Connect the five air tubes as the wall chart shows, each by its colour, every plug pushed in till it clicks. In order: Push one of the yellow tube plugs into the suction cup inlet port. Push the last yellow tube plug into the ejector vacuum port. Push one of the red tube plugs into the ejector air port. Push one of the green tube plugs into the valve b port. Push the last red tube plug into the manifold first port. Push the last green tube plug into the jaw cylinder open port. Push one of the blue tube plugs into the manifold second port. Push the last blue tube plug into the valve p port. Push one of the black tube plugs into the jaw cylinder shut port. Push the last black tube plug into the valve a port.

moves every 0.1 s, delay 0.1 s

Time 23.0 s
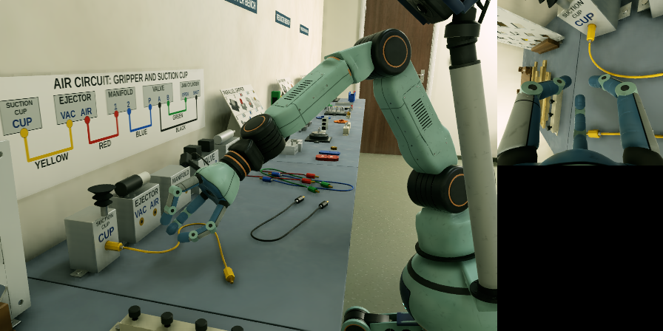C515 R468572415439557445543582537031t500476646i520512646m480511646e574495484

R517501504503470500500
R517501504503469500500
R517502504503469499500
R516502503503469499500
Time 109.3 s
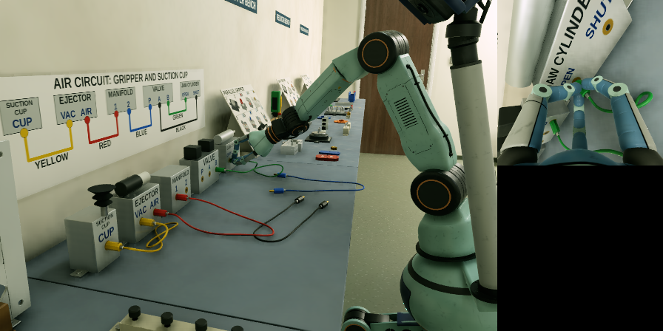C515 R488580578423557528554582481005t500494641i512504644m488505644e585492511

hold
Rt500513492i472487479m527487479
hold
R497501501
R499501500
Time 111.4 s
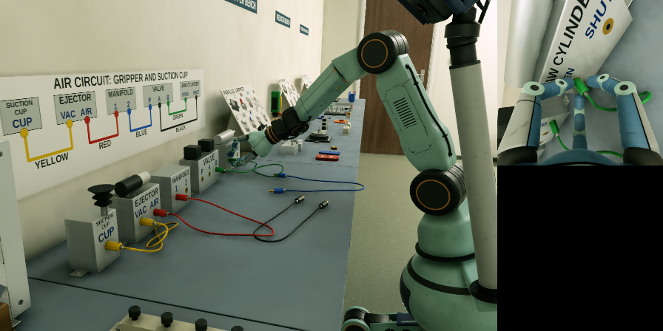C515 R488580578423557527554582481027t500481645i520510646m480510646e585492511

R505494499t500493502
R510489496t500493502i501501500m499501500
R517483494t500498501m500501500
R523482493t500501500
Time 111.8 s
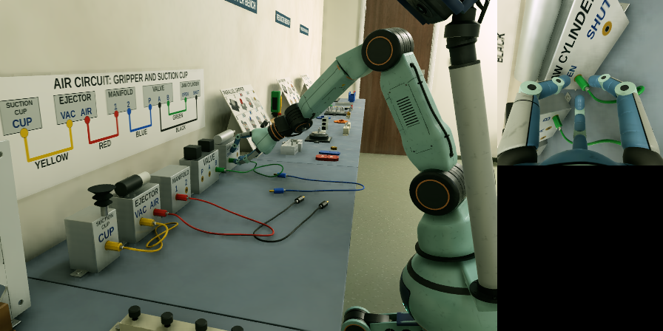C515 R491577577423557527554582481033t500474647i521512647m479511646e587490508

R527485493
R527490492
R524495493
R518499495500500500500
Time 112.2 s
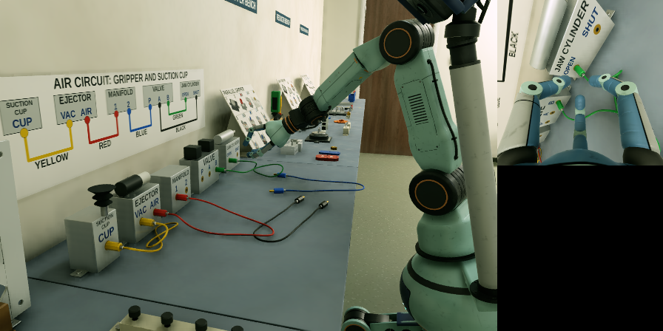C515 R503571573422557528553582481033t500475647i521512647m479512646e596486501

R510500497
R504500499
hold
hold
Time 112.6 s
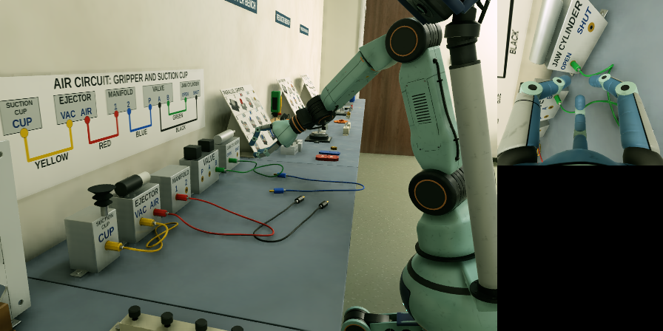C515 R507570572422557528553582481033t500475647i521512647m479512646e598485498

R500500500
B499503500
B498508500
B496513500
R500500499 B495518500
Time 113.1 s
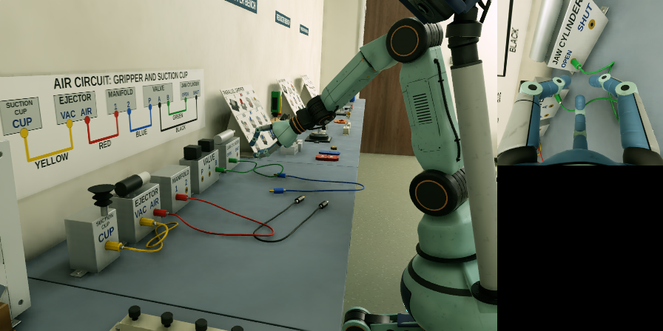C515 R507570570422557527553582481033t500475647i521512647m479512646e598485496

B494523500
B493527500
B491531501
B491533501
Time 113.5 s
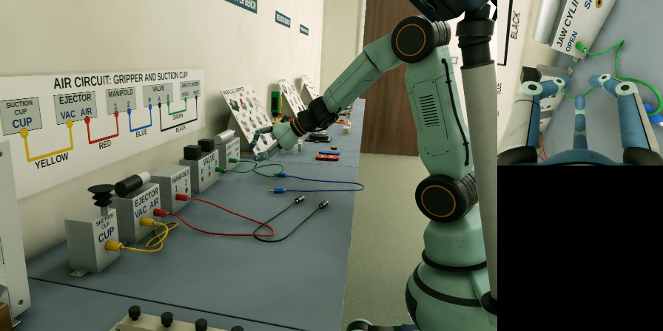C515 R506571559422557527553582481033t500475647i521512647m479512646e598485486

B491535500
B491535500
B490535501
B490535501
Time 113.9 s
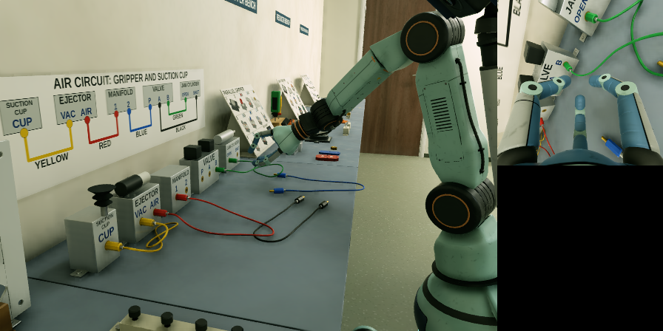C515 R506571543422557527553582481033t500475647i521512647m479512646e597485471

B491533500
B492531500
B493527500
B493523500
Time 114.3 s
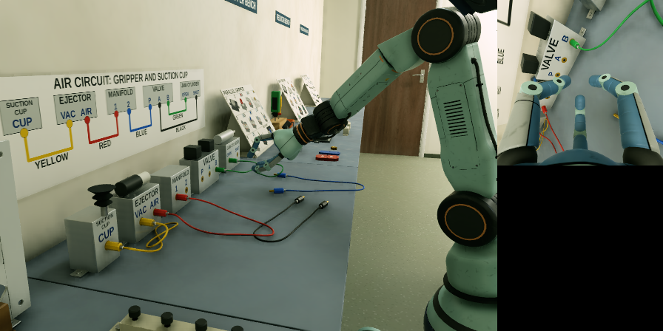C515 R505570528422557527553582481033t500475647i521512647m479512646e597485455

B494519500
B496514500
B498509500
hold
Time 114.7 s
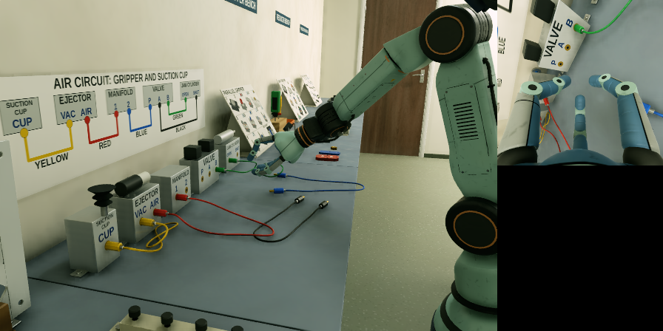C515 R505570519422557527553582481033t500475647i521512647m479512646e597485445

hold
hold
R502500500500499500500
R505500501501498500500
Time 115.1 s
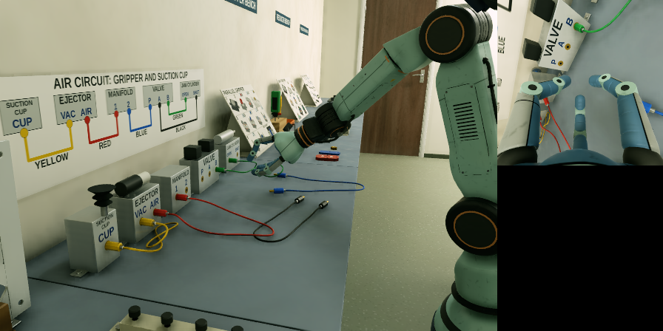C515 R505570520422557527553582481033t500475647i521512647m479512646e597485445

R512501502501495499500
R520502504502492498500
R530502506502488497500
R537503507501484495500
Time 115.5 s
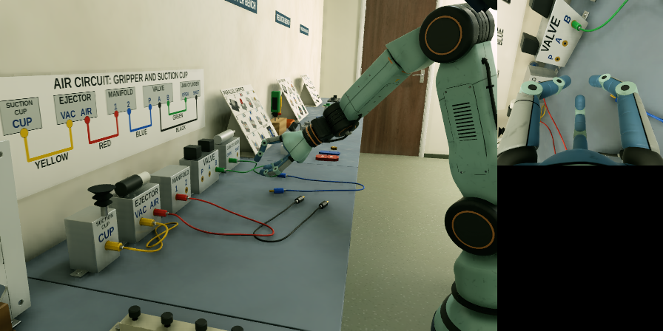C515 R512571521421558521556582488033t500475647i521512647m479512646e597485445

R540504507499483495500
R539505507498483495500
R531508506498486495500
R523512505498489496500
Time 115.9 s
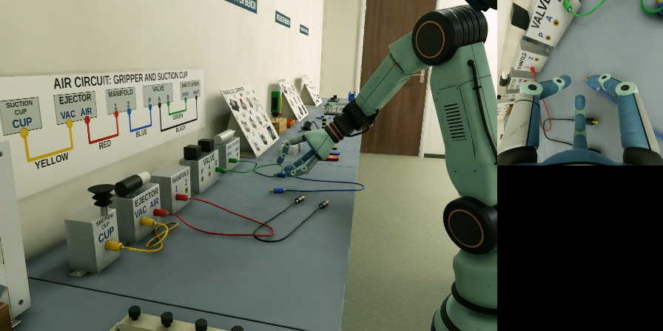C515 R529573523422563501563577502033t500475647i521512647m479512646e596486450

R512515503498493497500
R505516501
R501512500500499500500
R500507500
